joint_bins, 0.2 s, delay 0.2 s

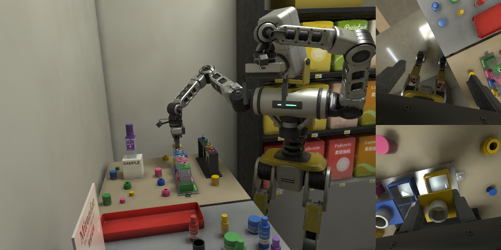R joints 53 131 -85 120 -80 57 -142, 143 -532 924, 0 0 -100, -77 -64 0, 45. L joints 138 6 -106 70 138 -98 61, 404 -10 1237, 0 0 -100, 0 -100 0, 110. Torso joints 421. Base. Camera 1290 244 1395, -83 -51 -24, -51 86 -5

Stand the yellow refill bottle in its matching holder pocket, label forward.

128 128 128 128 128 127 128 94 128 128 128 128 128 128 128 255 128 128 128 128
